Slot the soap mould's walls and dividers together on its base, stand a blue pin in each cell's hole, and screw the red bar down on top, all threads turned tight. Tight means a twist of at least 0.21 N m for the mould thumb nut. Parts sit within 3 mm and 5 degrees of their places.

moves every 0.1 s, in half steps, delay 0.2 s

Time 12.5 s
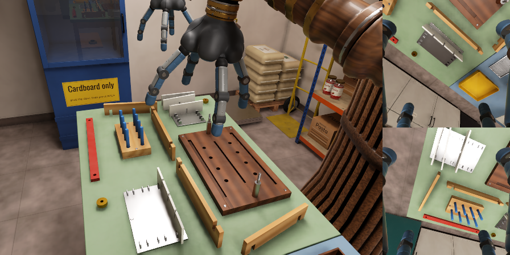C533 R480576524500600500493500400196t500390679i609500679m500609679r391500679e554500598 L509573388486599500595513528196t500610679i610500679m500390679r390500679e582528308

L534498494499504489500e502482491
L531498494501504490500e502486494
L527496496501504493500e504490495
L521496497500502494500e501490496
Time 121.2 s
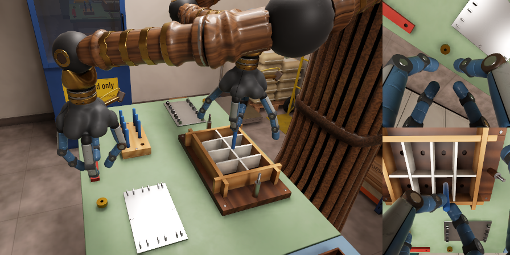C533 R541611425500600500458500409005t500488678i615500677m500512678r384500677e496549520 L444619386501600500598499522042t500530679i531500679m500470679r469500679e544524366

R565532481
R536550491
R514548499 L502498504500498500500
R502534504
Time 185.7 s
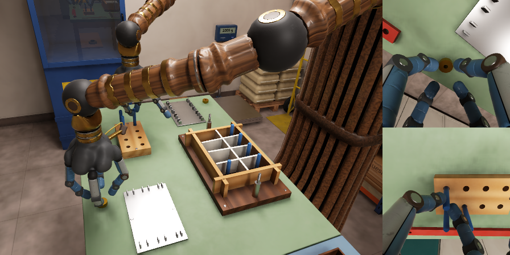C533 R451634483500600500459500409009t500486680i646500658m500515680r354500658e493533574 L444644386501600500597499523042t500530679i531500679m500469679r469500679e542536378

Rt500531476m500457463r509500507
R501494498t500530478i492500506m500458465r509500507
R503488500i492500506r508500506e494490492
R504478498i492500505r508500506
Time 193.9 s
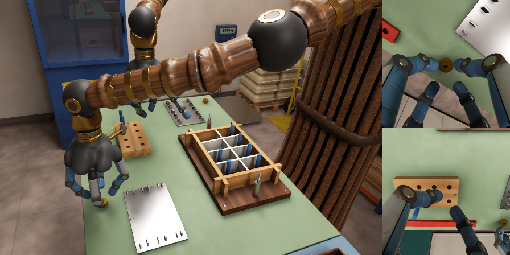C533 R466618457501600500459500409024t500478679i646500657m500522679r354500658e486527557 L444644386501600500597499523042t500530679i531500679m500469679r469500679e542536378

R428512539e500498500
R453524526e501508493
R477530512e503516490
R495520503500500503500e502512488
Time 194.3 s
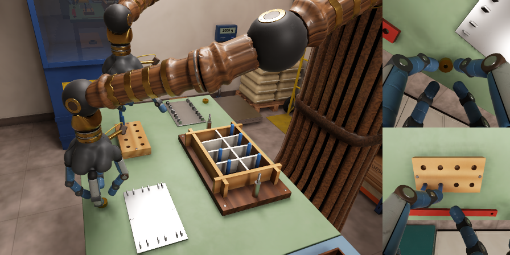C533 R447619466501600500459500409024t500478679i646500657m500522679r354500658e486525561 L444644386501600500597499523042t500530679i531500679m500469679r469500679e542536378

hold
hold
hold
hold
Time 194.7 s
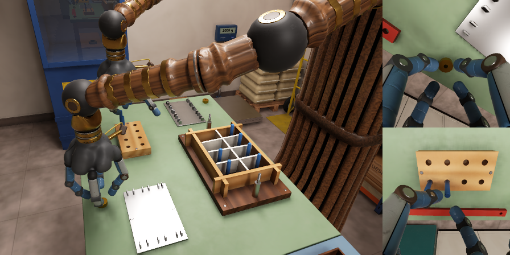C533 R443624468500600500459500409024t500478679i646500657m500522679r354500658e486527560 L444644386501600500597499523042t500530679i531500679m500469679r469500679e542536378

hold
R504498498
R505498497
hold
hold
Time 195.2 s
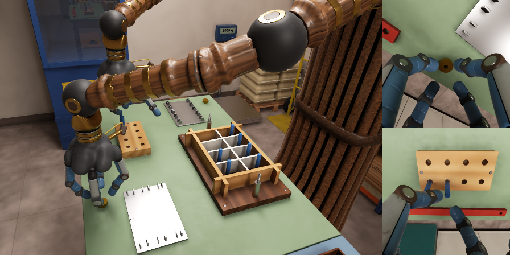C533 R443624468500600500459500409024t500478679i646500657m500522679r354500658e486527560 L444644386501600500597499523042t500530679i531500679m500469679r469500679e542536378

hold
R501512498
R501526498
R501532498
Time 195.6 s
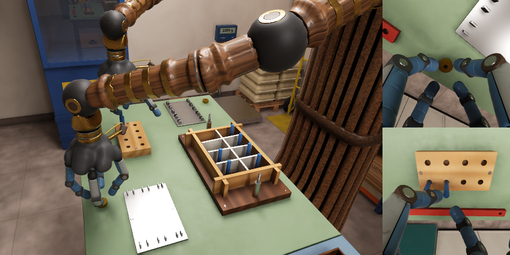C533 R443624468500600500459500409024t500478679i646500657m500522679r354500658e486527560 L444644386501600500597499523042t500530679i531500679m500469679r469500679e542536378

R502530501
R503526500
R503520500t500502500m500497500
R503510500t500505500m500495500
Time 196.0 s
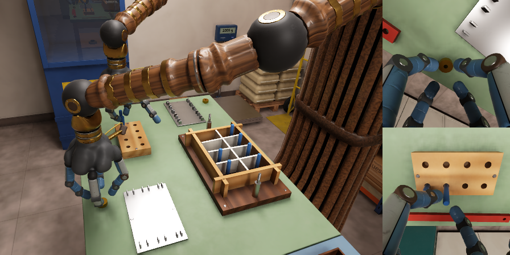C533 R443631468500600500459500409024t500478679i646500657m500522679r354500658e487531558 L444644386501600500597499523042t500530679i531500679m500469679r469500679e542536378

R503504500m500495500
Rt500505500m500494500
Rt500505500m500494500
Rt500505500m500494499
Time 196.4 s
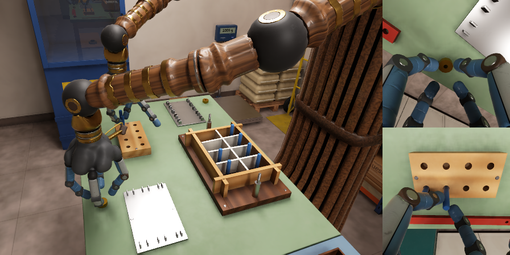C533 R443634468500600500459500409015t500483679i646500657m500518679r354500658e488533558 L444644386501600500597499523042t500530679i531500679m500469679r469500679e542536378

Rt500505500m500494499
Rt500511493i497500503m500482489r503500502
Rt500522484i493500506m500466475r507500506
R503498500t500530476i492500506m500456461r508500506
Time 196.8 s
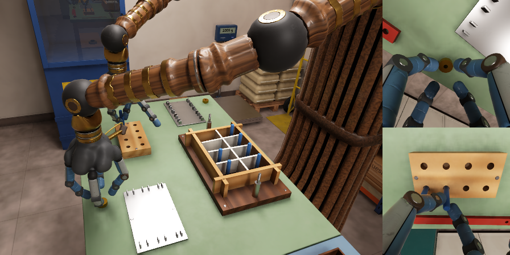C533 R443634468500600500459500409008t500487680i646500657m500514680r355500658e488533558 L444644386501600500597499523042t500530679i531500679m500469679r469500679e542536378

R503494500i492500506m500458463r508500506
R503488500i492500506m500457463r508500506
R503478500i492500505r508500505e494488495
R503470500t500524483i492500505m500463471r508500505e493482496
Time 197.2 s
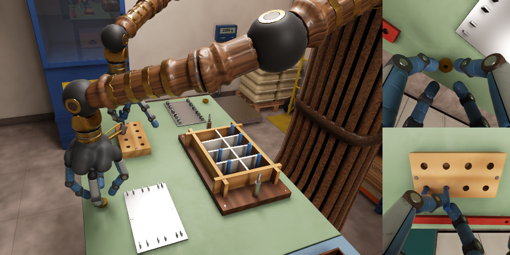C533 R443633468500600500459500409005t500488678i637500665m500512678r364500665e488533558 L444644386501600500597499523042t500530679i531500679m500469679r469500679e542536378

R503458500t500519488i492500505m500470479r508500505e493480499
R507446498t500514492i492500505m500477486r508500505e493478502
R522434492t500513492i492500505m500478486r509500505e492472504
R544430485t500515490i491500504m500476484r509500504e490472499
